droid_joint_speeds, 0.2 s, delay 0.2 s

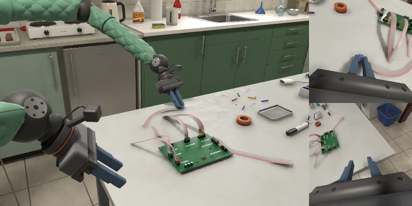R joints 96 65 -108 124 -133 46 -122, 762 -272 169, 66 24 -71, 34 -94 0, 41. L joints 81 61 -105 92 -64 23 -40, 876 369 20, 49 -56 -67, -75 -67 0, 14. Torso joints 665. Camera 882 -697 536, -10 90 -43, 99 11 1

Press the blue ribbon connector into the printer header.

[0.00, 0.00, 0.00, 0.00, 0.00, 0.00, 0.00, 0.63, 0.35, -0.03, -0.52, 0.15, -1.13, -0.31, 1.47, 1.00, 0.000]
